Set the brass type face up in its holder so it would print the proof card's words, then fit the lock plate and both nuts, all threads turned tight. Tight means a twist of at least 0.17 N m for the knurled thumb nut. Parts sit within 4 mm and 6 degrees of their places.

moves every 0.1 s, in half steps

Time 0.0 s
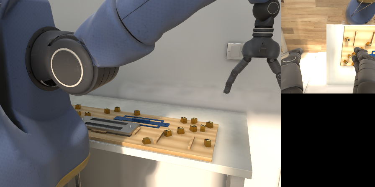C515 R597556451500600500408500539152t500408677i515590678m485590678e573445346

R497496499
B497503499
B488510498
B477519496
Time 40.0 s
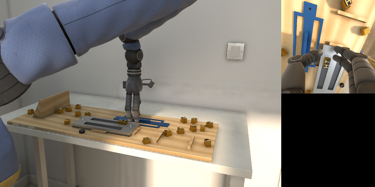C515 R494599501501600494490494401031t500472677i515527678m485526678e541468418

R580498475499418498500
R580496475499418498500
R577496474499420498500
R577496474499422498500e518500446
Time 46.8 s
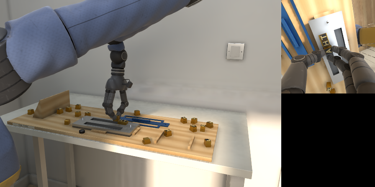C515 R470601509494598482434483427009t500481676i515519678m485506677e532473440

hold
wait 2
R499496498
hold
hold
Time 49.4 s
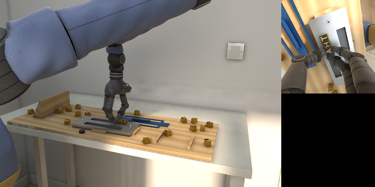C515 R471604508498600494432494427009t500482676i515520679m485506677e536476435

R496498498t500497500i500502500m500503500
R495490499500502500500t500496500i500503500m500504500
R492484502497506499500t500495500i500504500m500505500
R479482512495518499500t500492501i500506500m500516501
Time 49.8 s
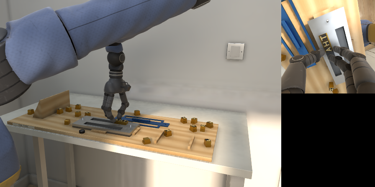C515 R470602509497600493429493430018t500477676i515524679m485511677e536475436

R465486523494530497500t500494500i500504499m500516501e473496541
R447492537489548497500t500496501i500502499e461504561
R432496546485564497500e453518575
R421500555481576499500e453534580
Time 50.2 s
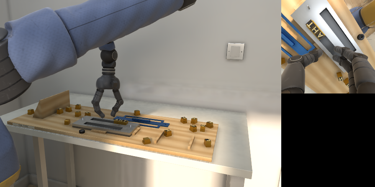C515 R460601516496599486411490456031t500472677i515527678m485525678e527475448

R416500558480584502500m500501500e449516571
R415498560482586505500e458516556
R419496556483582507500e480542541
R432498546487570510500e502558524
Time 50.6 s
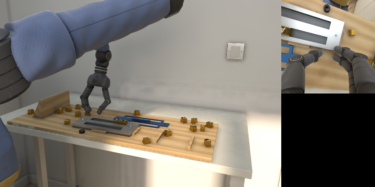C515 R440601529480596479404485524032t500472677i515527678m485526678e518481461

R447500535492556509500
R463498524495538507500
R476498514499524505500
R486496508
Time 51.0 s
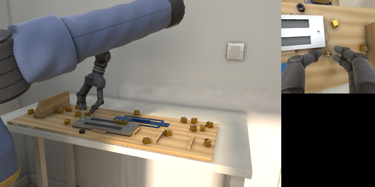C515 R433601534471594481414483547032t500472677i515527678m485526678e520489463

R494498501501504502500
hold
R499498498500500500500
R499500498t500502500i500498500m500498500
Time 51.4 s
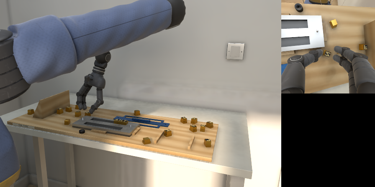C515 R433601534470594482415483549032t500472677i515527678m485526678e520490463

R500506500t500503499m500499500
R500512500t500502500i500498500m500499500
R498516501t500503499m500499500
R497520499t500499500i500501500m500501500
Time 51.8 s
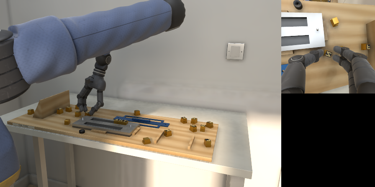C515 R433604535470594481415483549027t500475676i515525678m485525678e520491463

R497518499t500499500i500499500m500500501
R499512498
Ri500499500m500499500
hold
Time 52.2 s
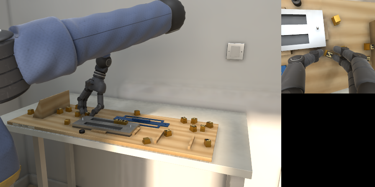C515 R434607535470594482415483549028t500474676i515524678m485525678e520493464

hold
R496498500500502500500t500504500i500496500m500495500
R494498501
Rt500504500i500496500m500495500
Rt500504500i500496500m500495500
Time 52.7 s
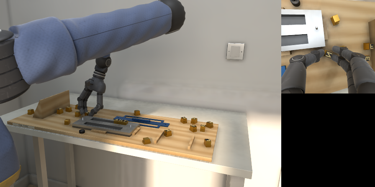C515 R433607535470594482415483550020t500478676i515521678m485520678e520494464

Rt500504500i500496500m500495500
Rt500501500i500496500m500500499
Rt500499500i500495500m500500499
hold
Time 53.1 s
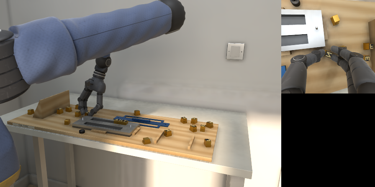C515 R433607535470594482415483550016t500479677i515516678m485520678e520494464

Ri500495500
Ri500495500
Ri500495500
Ri500495500
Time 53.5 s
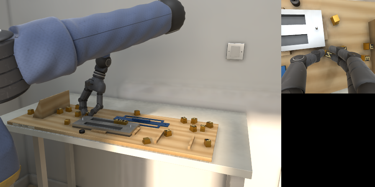C515 R433607535470594482415483550014t500478677i515510678m485520678e520494464

Rt500502500i500500499m500499500
Rt500505499i500499499m500496499
hold
hold
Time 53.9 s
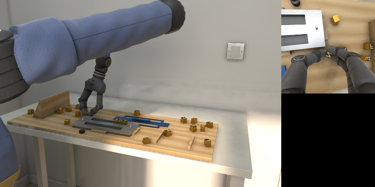C515 R433607535470594482415483550010t500481676i515508677m485519678e520494464

Ri500498500m500496499
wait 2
R496496498t500504499m500495499
R498486497
R501474495502504499500
R514466485503516501500e530488464
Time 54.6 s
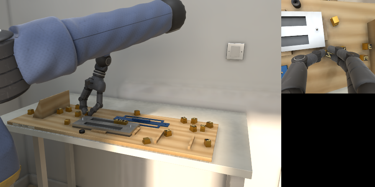C515 R433605534470594482415482550010t500481677i515507677m485519678e521493463

R530466471503528501500e555494439
R550476455504544502500t500505498i500498499m500494498e573488407
R560488445506556503500e583486383
R566496439506562503500e586506372
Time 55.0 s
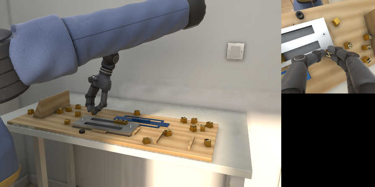C515 R443600526466594495435480573009t500481676i515507677m485519678e536489444

R566496439508562502500i500499500e585526366
R565500440508562502500e577536366
R564498438507562500500e564532371
R560498440506560499500e551530383
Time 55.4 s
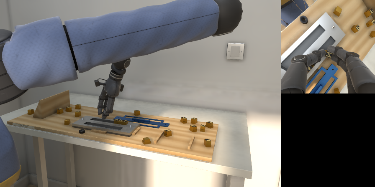C515 R456600516466593514469475592009t500481676i515506677m485519678e551495416

R548498454504548500500e535520408
R529498470504530500500
R514498485502516499500
hold
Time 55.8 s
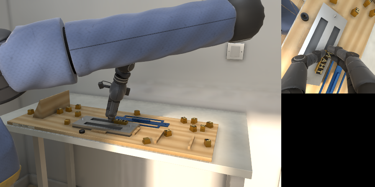C515 R466600507473592527499471596009t500481676i515506677m485519678e556497402

hold
hold
R498500497502502499500
R500502496502506499500
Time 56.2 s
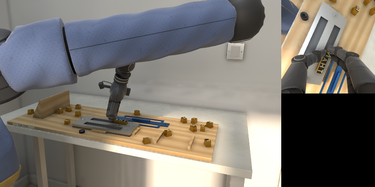C515 R466600507474592528500471596009t500481676i515506677m485519678e557497402

R500504496
R499506498
R496504498
R495502496
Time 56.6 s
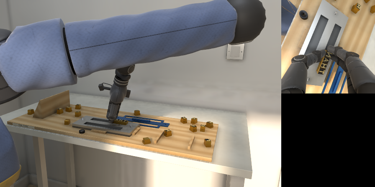C515 R466602507474592528502471596009t500481676i515506677m485519678e557499402

R496500498497500502500
R497500499489500504500
R499500503486500504500
R500500504487500505500t500503500
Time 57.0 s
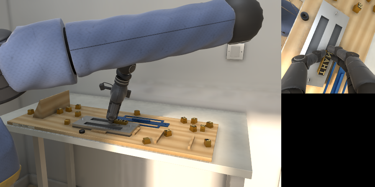C515 R466603507472593523502477597008t500482676i515506677m485520678e556498404

R501500502490500503500
R500500500494500501500t500503499m500492497
R500500500t500502499m500493498
hold
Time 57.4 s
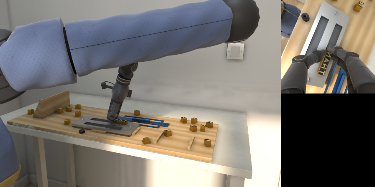C515 R467603507470594518503482598008t500483676i515506677m485520679e555498406

R500500500500500500500
Rm500492497
R497500499m500494498
Rt500501500m500498499
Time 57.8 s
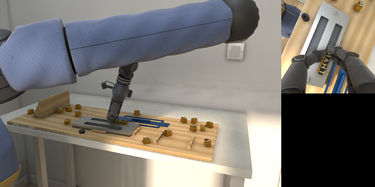C515 R467603507470594517503483598008t500482676i515506677m485520679e555498406

Rt500499500i500501500m500501500
Rt500498500i500503500m500502500
R497498499t500496500i500504500m500503500
R500488500t500494501i500505500m500504500
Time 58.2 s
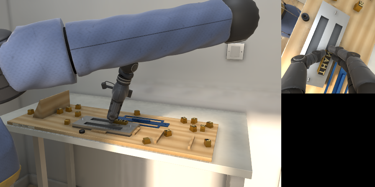C515 R467603507470594517503483598013t500480676i515509677m485523679e555498406

R504478500500502500500t500487501i500517501m500507500
R519468501499508498500t500491501m500504500e500482484
R539466503500514496500t500496500m500501499
R567476505498522492500t500501500i500505500
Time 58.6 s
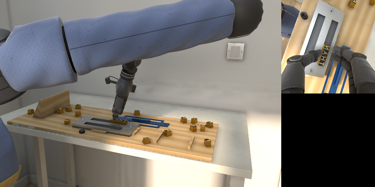C515 R472598508472594519508483598032t500471677i515524678m485527679e556495403

R592490507495530491500
R614496510492538491500e506498471
R630498513492544491500i500501500e505494472
R635496515491546489500e504496479
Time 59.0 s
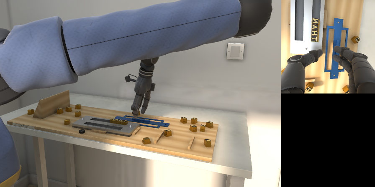C515 R500597511484597520537487592031t500472677i515526678m485526678e557494396

R636496512491546489500e501498490
R637496514490546490500e498494501
R638496515490546490500
R638496515488546491500
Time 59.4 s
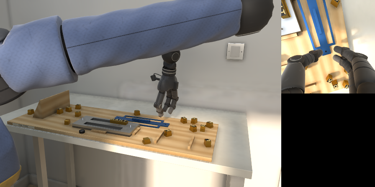C515 R530597514496599515565491576032t500472677i515527678m485526678e557493395

R635496515488546491500e491494533
R625496513488542491500
R609496513489536493500
R584502509493528495500
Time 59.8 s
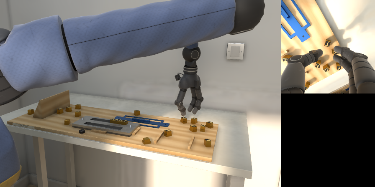C515 R556597516502600507583495555032t500472677i515527678m485526678e555492402

R559508506495520496500
R532514503497512495500
R511514503
hold
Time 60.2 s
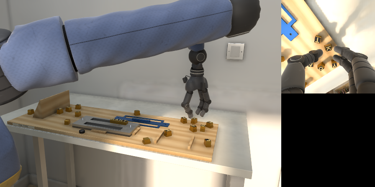C515 R562601517504600505587494549032t500472677i515527678m485526678e555494406

hold
hold
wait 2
R497498499
R499504498t500502500i500499500m500499500e499502505
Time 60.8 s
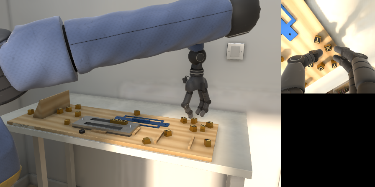C515 R562601517504600505587494549032t500472677i515527678m485526678e555494406

R501512497t500505499i500496499m500497499
R499520498t500501500i500499500m500499500
R499522498t500503499i500497499m500497499
R497520499t500499501i500500501m500500501
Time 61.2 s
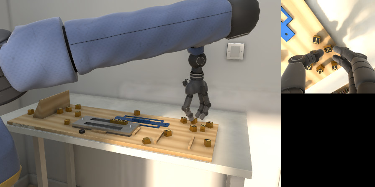C515 R563605517504600505587494549027t500475676i515524678m485525677e555495406

R497514499
R497506499
Rt500499500
hold
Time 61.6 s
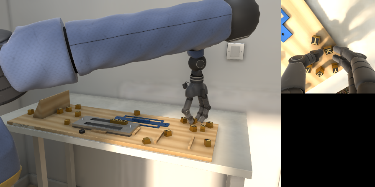C515 R563607517504600505587494549028t500474677i515525679m485525678e555497406

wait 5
Rt500506500i500494500m500494500
R496496500500502500500
Rt500506500i500494500m500494500
Rt500506500i500493500m500494500
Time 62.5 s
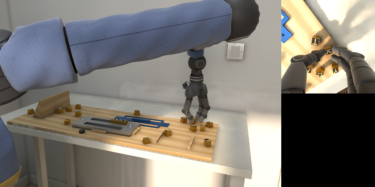C515 R562607517504600505588494548018t500479677i515520679m485519678e555497407

Rt500501500i500498500m500494500
Ri500499499m500494500
Rm500494499
Rm500494500
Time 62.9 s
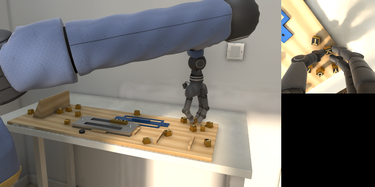C515 R562607517504600505588494548014t500480677i515519679m485512678e555497407

Rm500494499
Rt500503499i500497499m500500499
Rt500506498i500494498m500499499
R497496499500498500500
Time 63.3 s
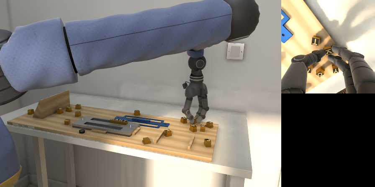C515 R562607517504600505587494548011t500481677i515519679m485509677e555497407

hold
Ri500494498
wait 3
R497494499
R496484498
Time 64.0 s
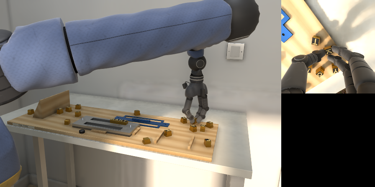C515 R562607517504600505587494549010t500481677i515519679m485508677e555497407

R495472499500498500500
R487456498500490500500e496480498
R473448497500478500500
R454456496502460499500
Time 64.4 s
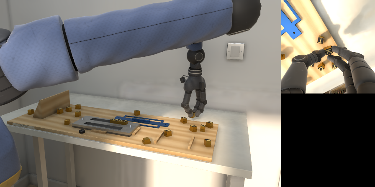C515 R559599517504600506581494559010t500481677i515519679m485508677e555492405

R440472495502442499500
R425488494502426499500e499488491
R412494495502416499500e498488497
R405496495503410501500e498488497
